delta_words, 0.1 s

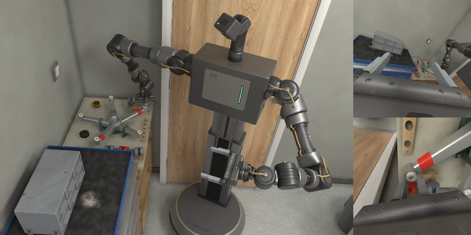R -158 1257 1608, -11 94 33, -95 0 -31, 24. L 162 878 782, -92 7 38, 36 -23 90, 110. Base. Camera 1360, 3 64 76, 100 -4 0

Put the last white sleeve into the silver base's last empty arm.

R down 1 open 14 L right 0 B500500500
